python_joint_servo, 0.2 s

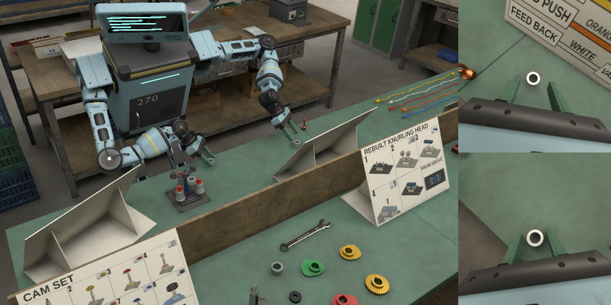R joints 71 13 -83 117 20 -75 -134, 380 107 20, 43 50 -75, 76 -65 1, 46. L joints 75 90 -77 124 -150 59 88, 444 508 52, 56 33 -76, 51 -86 0, 54. Torso joints 431. Base. Camera 1640 -552 1130, -69 41 -60, 51 86 0
right.servo_j([1.236, 0.233, -1.452, 2.044, 0.354, -1.312, -2.332])
right.gripper.move(0.046)
left.servo_j([1.302, 1.568, -1.344, 2.158, -2.613, 1.034, 1.528])
left.gripper.move(0.054)
torso.move(0.431)
base.move(0.000, 0.000, 0.000)

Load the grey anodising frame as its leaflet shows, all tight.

right.gripper.move(0.006)
